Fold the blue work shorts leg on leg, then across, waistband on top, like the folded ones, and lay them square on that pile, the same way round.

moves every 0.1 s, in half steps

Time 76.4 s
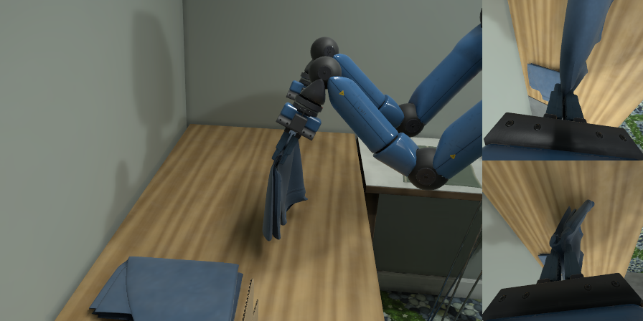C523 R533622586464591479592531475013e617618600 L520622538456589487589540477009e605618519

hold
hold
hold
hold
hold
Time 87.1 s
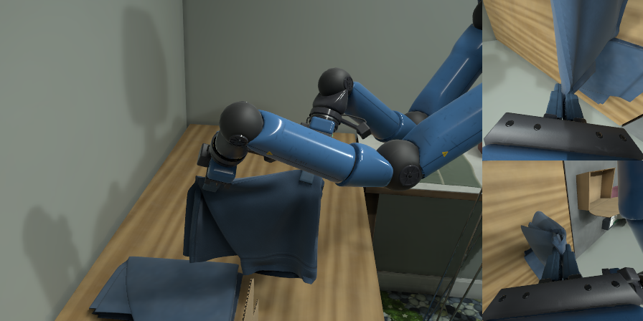C523 R530617494469575441489436424009e609612564 L481617494474578557489556418009e571596474

B527533500
B529535500
B530537500
B531539500
B532540500
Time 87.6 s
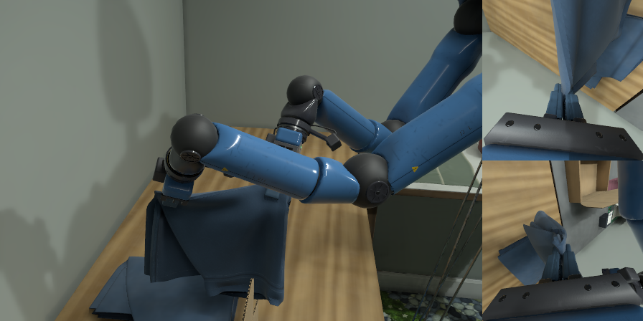C523 R511617477469575441489436424009e590612547 L461617477474578557489556418009e551596457

B532539500
B531538500
B529537500
B527534499
B525531500
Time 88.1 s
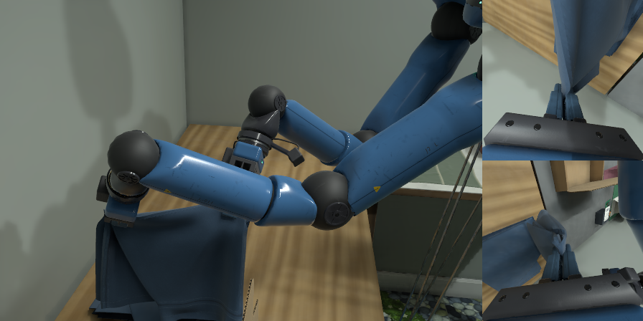C523 R491617460469575441489436424009e570612529 L441617459474578557489556418009e532596439

B522527500
B519523500
B515518500
B511514500
B506508500
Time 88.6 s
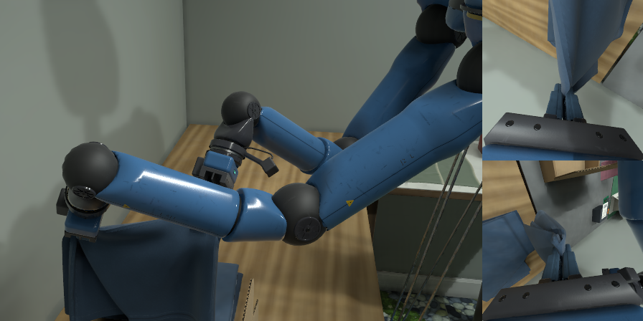C523 R479617449469575441489436424009e558612519 L429618449474578557489556418009e520596429

hold
hold
hold
hold
hold
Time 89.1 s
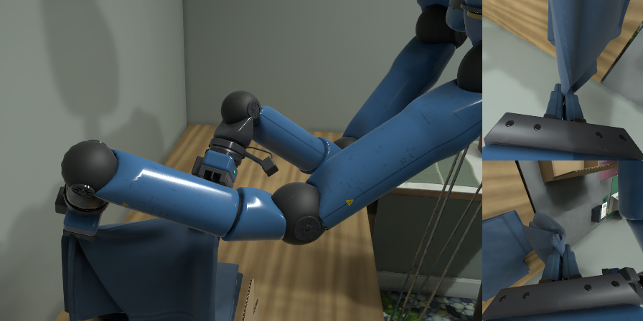C523 R479617449469575441489436424009e558612518 L430617449474578557489556418009e520596429

hold
hold
hold
hold
R501498502 L501498502
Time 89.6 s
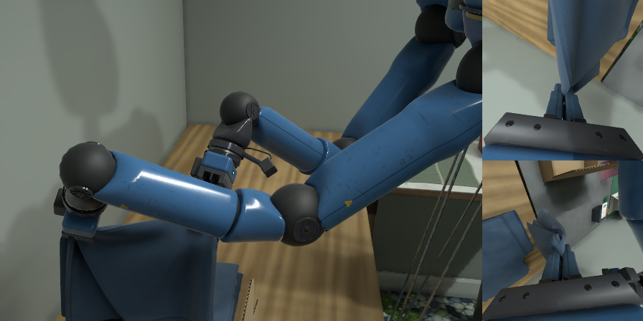C523 R479617449469575441489436424009e558612518 L429617448474578557489556418009e520596429

hold
hold
hold
hold
R504498502
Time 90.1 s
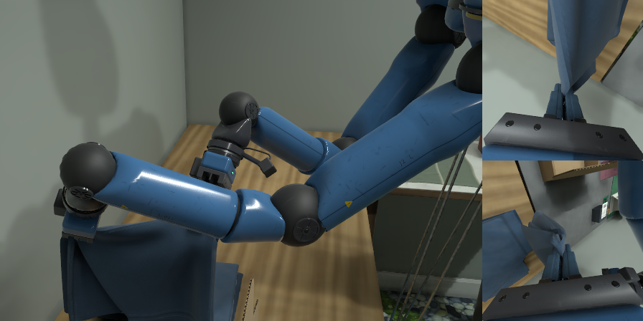C523 R479617449469575441489436424009e558612518 L429617448474578557489556418009e520597429

hold
hold
hold
hold
hold
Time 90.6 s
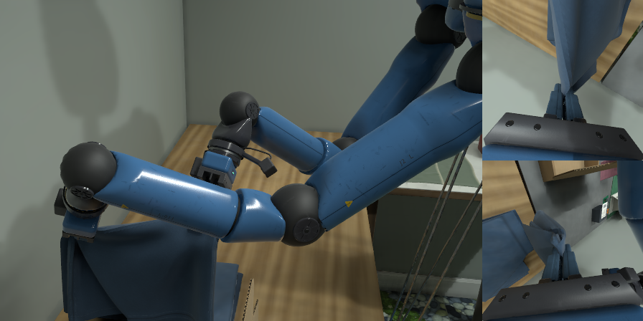C523 R479617449469575441489436424009e558612518 L429617448474578557489556418009e520597429

hold
hold
hold
hold
hold
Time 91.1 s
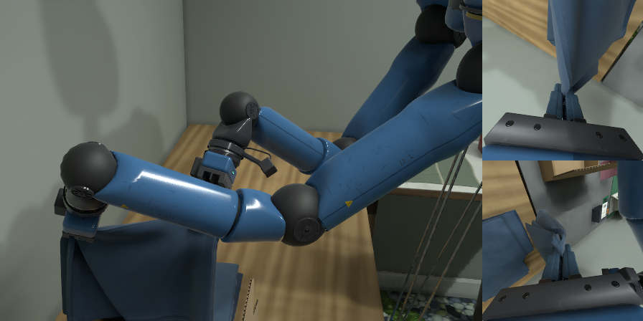C523 R479617449469575441489436424009e558612518 L429617448474578557489556418009e520597429

hold
R504504505 L504502505
R508510509503500500500 L505508509
R509512511 L504514512
R508514514504500499500 L506514513498500501500
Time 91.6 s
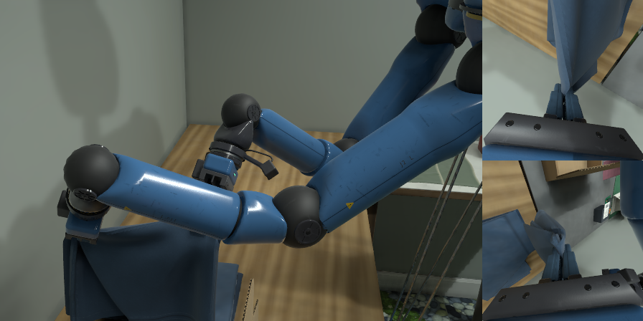C523 R480619450469576442490437423009e559613519 L430619450474578557489556418009e521598430

R510516515504500499500 L507516515
R510516515504500499500 L507516515
R509516518504500499500 L507518518498500501500
R508518519506500498500 L506518521
R509518521506500498500 L508518522498500501500
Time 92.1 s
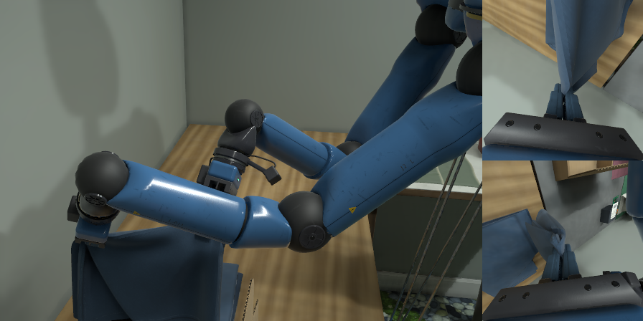C523 R482624455470579446489441420009e561615521 L432624454473579555489555417009e523602433

R509518524507500499500 L506518523498500501500
R510518525507500499500 L507518525497500503500
R510520525506502498500 L507518525496500501500
R509518527506502498500 L506518526496500501500
R507516528507500499500 L505516529
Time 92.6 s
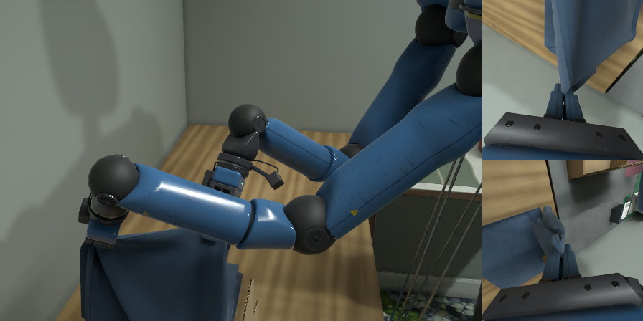C523 R484629461470582451488446416009e564618523 L434630461473580553489552415009e526606437

R508516529507500499500 L505514529497500503500
R507514531506500498500 L505512529494500502500
R505510529504500499500 L505508532
R507508531504500499500 L502508532496500501500
R507510531504500499500 L502510532496500501500
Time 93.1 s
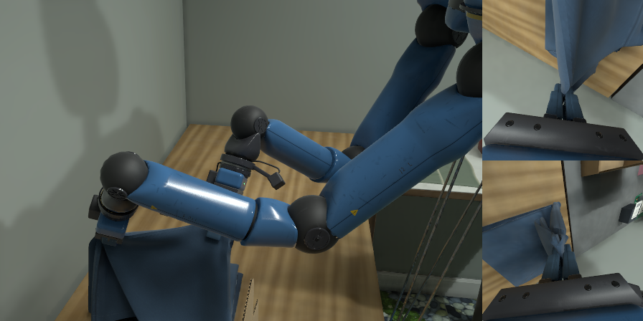C523 R485633469471585456489451414009e566620527 L435633469472582550488549413009e528608441

R504510527504500499500 L504510530496500501500
R504510527504500499500 L504510527496500501500
R504510527 L503508526497500503500
R504510525503502497500 L502508524497500503500
R505508522 L503508523496500501500
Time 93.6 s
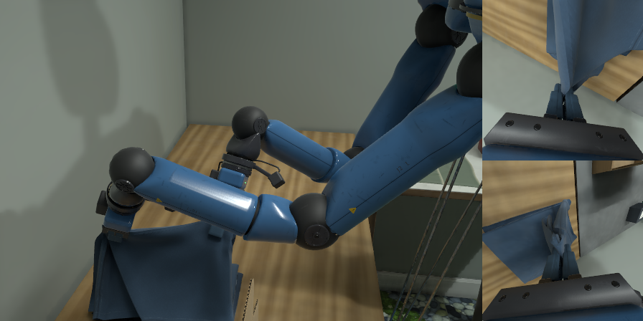C523 R486636477471586459488454412009e568622530 L436636477472584547488545412009e529609446

R504508520503500500500 L502508522496500501500
R502508519503500500500 L501508520
R503508516 L501508517498500501500
R503506513502500499500 L503506513498500501500
L502502509498500501500
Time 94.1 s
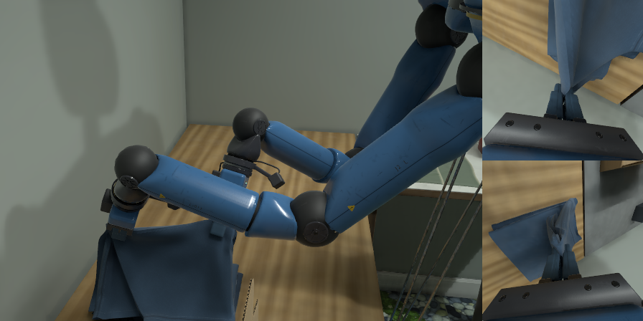C523 R486639481471587460488456411009e569624532 L436639482471585544488543410009e530610449

hold
R501498502
hold
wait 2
R501504504 L501504504498500501500
R502510509 L500510510496500501500
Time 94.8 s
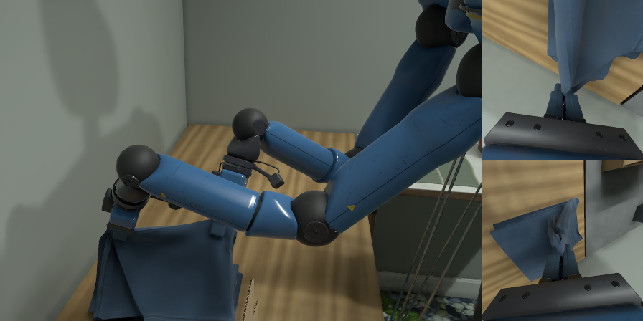C523 R486640482472587460488456411009e569624532 L436640483471585543488542410009e530610449

R503514513 L501514514494500502500
R501516514 L501514517494500502500
R503516516497500500500 L502516519493502501500
R503518516 L502518519493502501500
R503520516 L501520520494500502500
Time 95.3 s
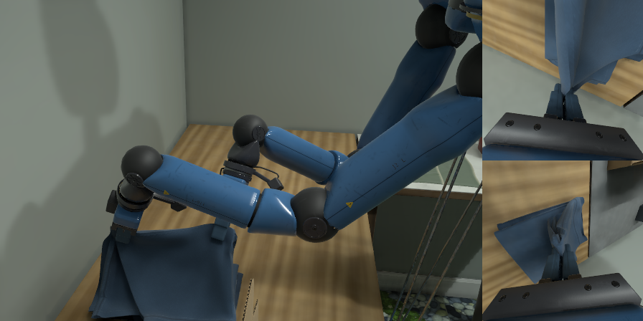C523 R486645486472587459488455412009e572625535 L437645488471588538487536408009e531610452

R501522517 L502522522494500502500
R501522517 L501524520491500502500
R502524519497500500500 L502524522491500502497
R502526519 L503524523491500502497
R502526519 L503526523491500502497
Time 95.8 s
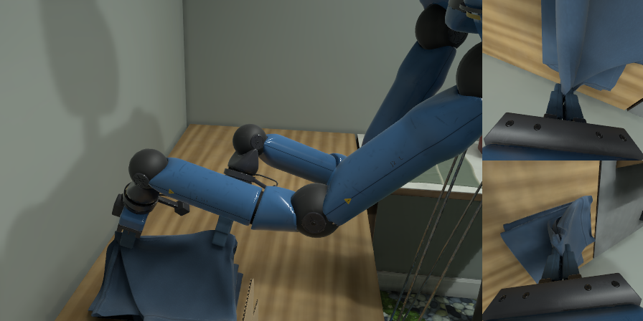C523 R486652491472586458488453412009e575627538 L437652494470590531487528405009e532610457

R502524519498500501500 L502526524491500502497
R502526519 L502526522491500502497
R501526517497502500500 L502524522491500502497
R503526516496502501500 L502526522491500502497
R503526516496500501500 L502526522491500502497
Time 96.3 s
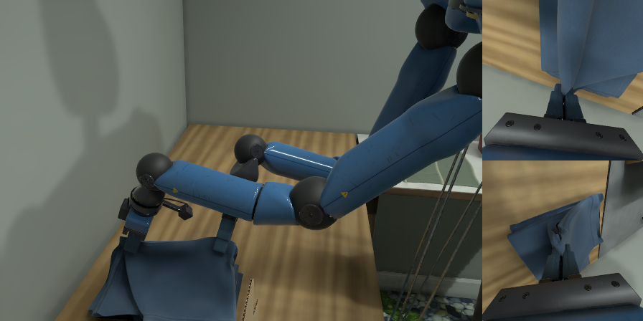C523 R487659496471585456488451414009e579629540 L437660500469592524486520403009e532609461

R503526516 L501524520491500502497
R501524514497500500500 L501522520491500502497
R501526514 L502524519491500502497
R502524512497502500500 L504524517491500502497
R503522510 L501520517494500502497
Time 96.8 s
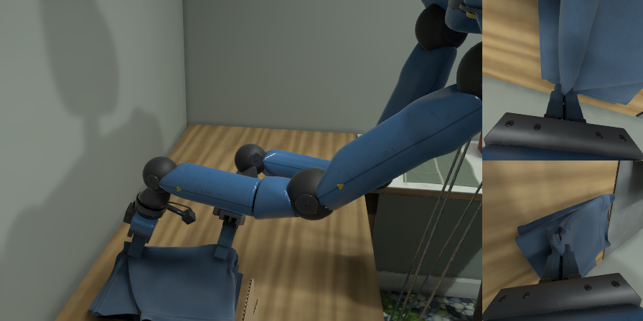C523 R487666500471584454488449415009e581630543 L438667505468593516486512402009e531607466

R502520512498500501500 L501518514494500502497
R500518510497500500500 L503518513493500501500
R501516507497500500500 L502516512493500501497
R502514506 L500512510496500501497
R501510504 L501508507
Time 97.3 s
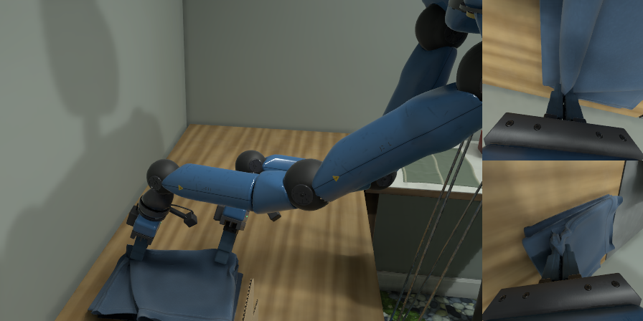C523 R487671502471583452489447416009e583631544 L438671509467594511486507401009e530604470

hold
hold
hold
R501500502497500500500 L501500502497500503500
L501502504494500502500
R501502504496502501500 L501502507491500502500
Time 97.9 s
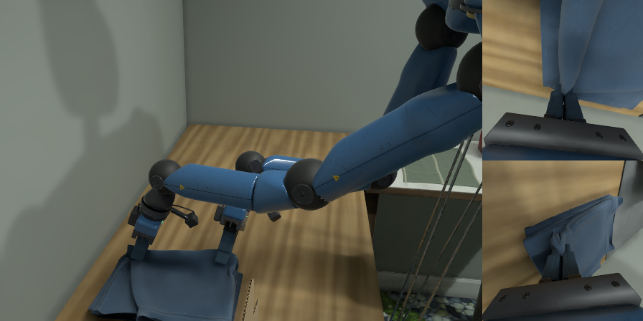C523 R487671502471582451489446417009e583631544 L438671509466594509486505401009e530604471

R501504504496502501500 L501502507490500503500
R502504506496500501500 L502502509489500506500
R501504507494500499500 L500502510489500506500
R499504506494500499500 L500502510488500504497
R501504504496500501500 L500502510488500504497
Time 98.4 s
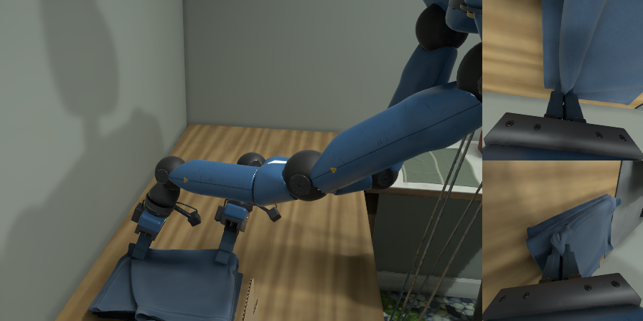C523 R487672504470579447489442419009e584631545 L439672511462593500486494401009e530601475

R502504506496500501500 L502504509490500503497
R502504506494500499500 L501502507491500505497
R501504504496500501500 L501502507491500505500
R501504504497500500500 L501502507493500503497
hold
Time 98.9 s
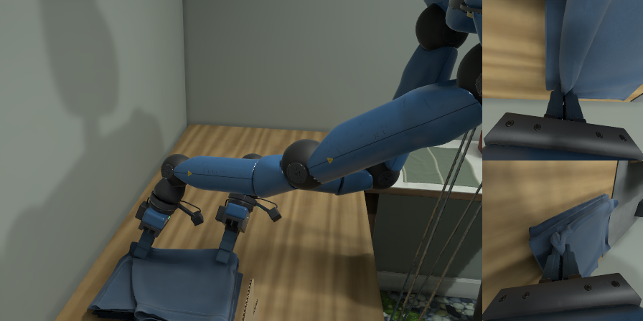C523 R488673505469577443490438422009e585632546 L439673513459591491487485402009e529597480

hold
L500500500500500500497
L500500500500500500497
L500500500500502500497
R503504503 L501502502500502500497
R505504506 L503502500500500500497
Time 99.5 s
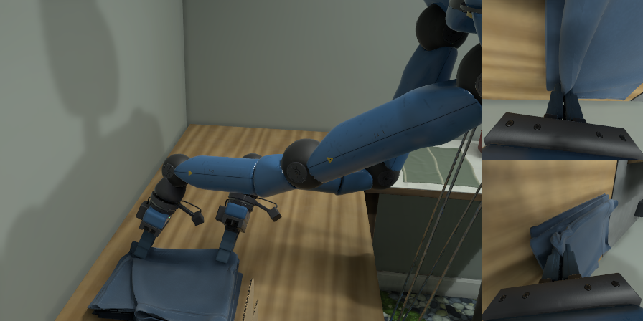C523 R488673505469576443489438422009e585632546 L439673513459591491486484402009e529598480

R505502509 L503500500500500500497
R505502509 L503500500500500500497
R504502505 L503500500500500500497
L502500499500500500497
L500500500500500500497
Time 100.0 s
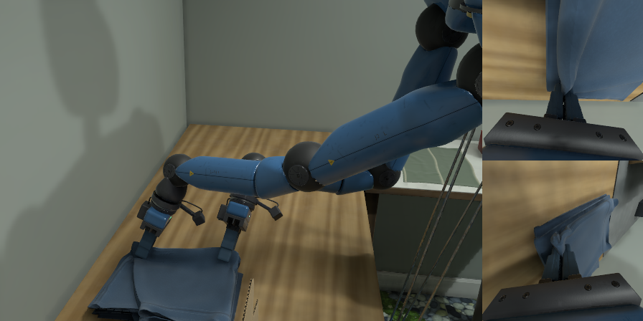C523 R489673507469577443489438422009e586632547 L440673513459591491486484402009e530599479

L500500500500500500497
R500502500500500500539 L500500500500500500540
R501500502
L500500503
R501496504 L502498506
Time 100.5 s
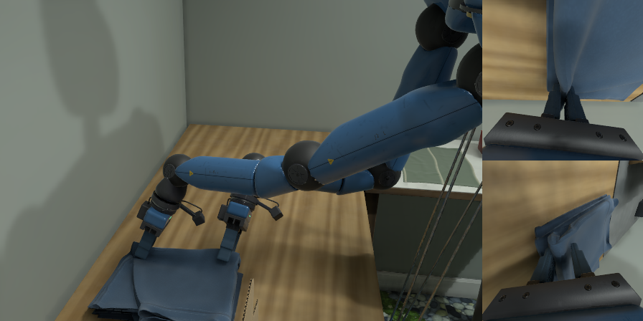C523 R489673507470577443489438422040e586632547 L440673514459591491486484402020e530599480

R501492507 L503496507
R502492512 L505496509
R503492513 L504494512
R501492514 L504494515
R503492516 L504492515
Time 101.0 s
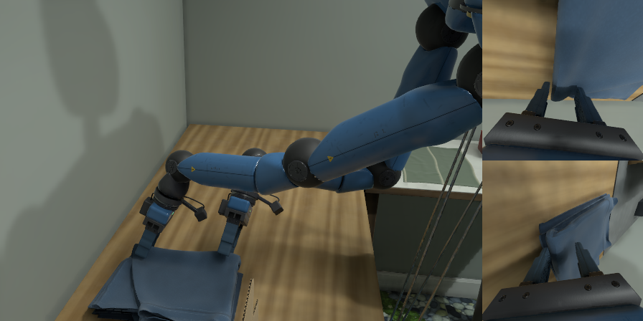C523 R489671511469577443489438422048e587632547 L441672517459591491486484402049e530598481

R503492516 L504490515
R503492513 L504490515
R502494509
L503498503
hold
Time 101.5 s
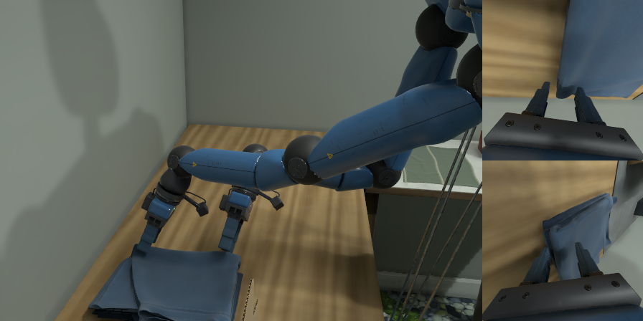C523 R490670513469577443489438422048e587632548 L442670520459591491486484402049e531597483

hold
R502494506500500500540 L504486499500500500540
R504488512500500500540 L512470498500500500540
R507482518500500500540 L516462497500500500540
R508480519500500500540 L517458496500500500540
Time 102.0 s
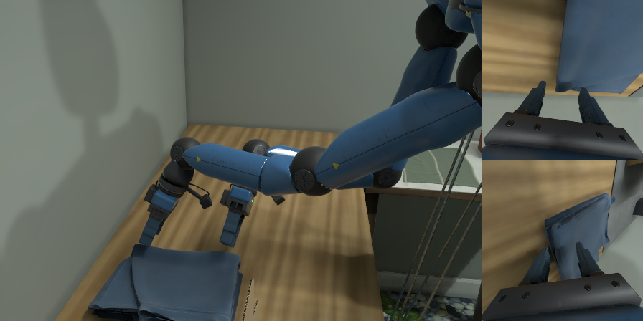C523 R491667516469577443489438422058e588632549 L444664519459591491486484402070e534602481

R509478521500500500540 L517456496500500500532
R509476521500500500529 L519456495
R509474518 L519458492503500500500
R511472517 L522458490
R513470513503498500500 L523454484504500502500
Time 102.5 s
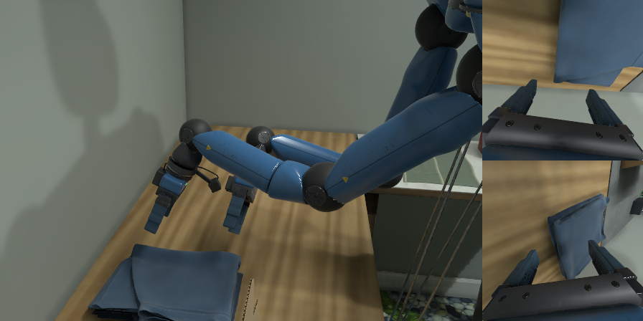C523 R493660521469577444489438422094e589633550 L450652517459591493486486402094e540609478

R513468510506496501500 L525454480506500501500
R514468511507496502500 L524456473506500501500
R514468511507496502500 L525456467506500501500
R515466509507496502500 L527456463504500499500
R515466509507496502500 L527458460504500499500
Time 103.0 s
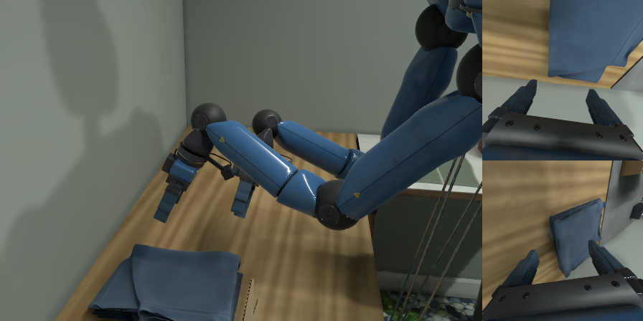C523 R497651524470580447494443418094e590633550 L457639509458591498486492401094e545616472

R516466507507496502500 L528462455506500501500
R516466507507494502500 L527464450
R516466507507494502500 L527466447503500500500
R515466506507496502500 L524468447506500501500
R514468504505496503500 L523474446
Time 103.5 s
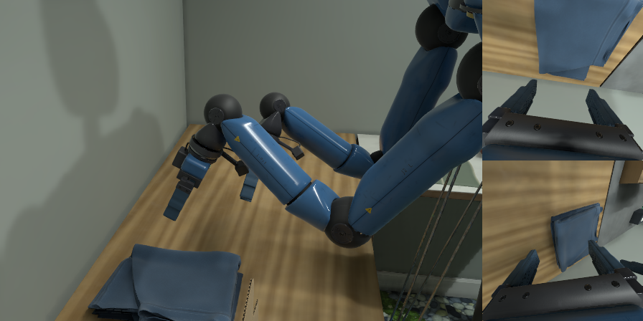C523 R502641526470582451499449414094e589633550 L464630495457590503485497401094e549621464

R514468504504496502500 L523478446503500500500
R514472504506496501500 L523480448503500500500
R513474503 L519482451503500500500
R510476502504498502500 L518484455503500500500
R508480504504498502500 L515490462503500500500
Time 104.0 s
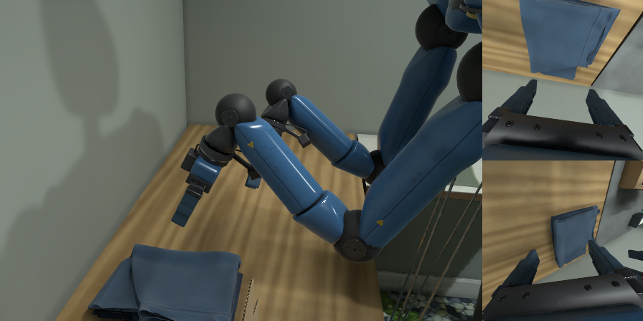C523 R505635527470583454502452412094e587632550 L469625482456590506485499401094e552624458

R506488501 L508494478
hold
R500500500
hold
hold
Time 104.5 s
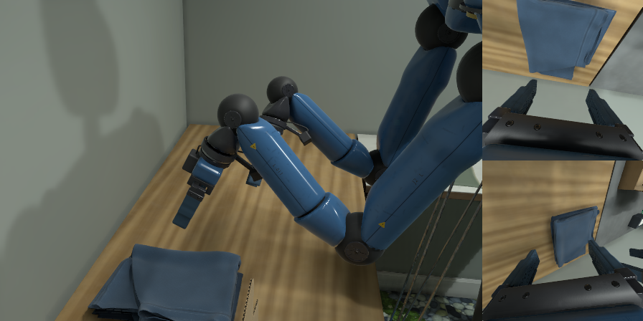C523 R505633527470584454502453412094e587632550 L470624480456590506485500401094e553625456

hold
hold
hold
hold
hold
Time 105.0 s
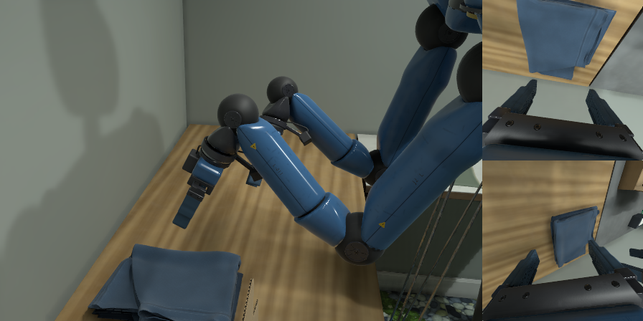C523 R505633527470584454502453412094e587632550 L470624479456590506485500401094e553625456

hold
hold
hold
hold
hold
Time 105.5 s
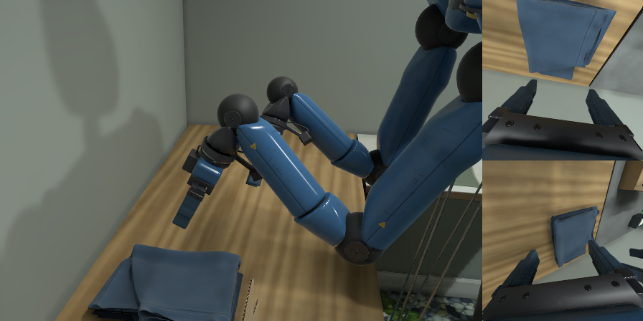C523 R505633527470584454502453412094e587632550 L470624480456590506485500401094e553625456

done
